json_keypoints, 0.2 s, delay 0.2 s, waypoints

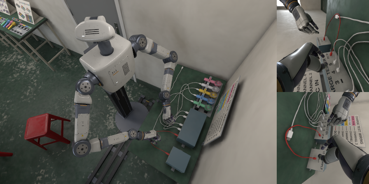R 516 -115 106, 73 -2 -69, 11 99 9, 9, tips 15 30 124, 15 65 126, 7 43 73, -10 41 65, -21 39 59. L 514 74 110, 78 8 -62, -15 99 -6, 10, tips 15 -29 124, 15 -65 125, 6 -43 74, -10 -40 65, -21 -40 59. Base. Camera 647 -281 1214, -41 30 -86, 73 68 -11
{"right": {"points": [428.6, -112.6, 188.6, 514.3, -129.5, 105.0, 517.6, -100.5, 107.7], "thumb": [15.1, 29.8, 124.2], "index": [15.4, 64.8, 125.6], "middle": [6.7, 43.4, 73.2], "ring": [-10.0, 40.7, 65.3], "little": [-21.0, 38.5, 59.1]}, "left": {"points": [420.6, 64.4, 184.9, 511.8, 89.2, 109.5, 516.4, 59.5, 111.3], "thumb": [15.2, -28.9, 124.0], "index": [15.0, -64.6, 125.2], "middle": [6.3, -43.4, 73.9], "ring": [-9.8, -40.3, 65.4], "little": [-21.1, -39.7, 59.1]}, "base": [0.0, 0.0, 0.000]}

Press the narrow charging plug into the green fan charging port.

{"right": {"points": [404.5, -68.3, 192.6, 475.6, -108.3, 103.3, 487.5, -81.6, 105.7], "thumb": [15.0, 28.3, 124.3], "index": [15.3, 64.6, 125.5], "middle": [6.6, 43.5, 73.4], "ring": [-10.1, 40.7, 65.0], "little": [-20.7, 38.4, 58.1]}, "left": {"points": [410.8, 142.7, 193.1, 499.5, 168.7, 115.0, 504.6, 137.8, 116.8], "thumb": [15.1, -28.4, 124.1], "index": [15.1, -64.5, 125.3], "middle": [5.7, -43.6, 73.7], "ring": [-9.8, -40.4, 65.6], "little": [-21.0, -39.2, 59.5]}, "base": [-0.3, 0.4, 0.000]}
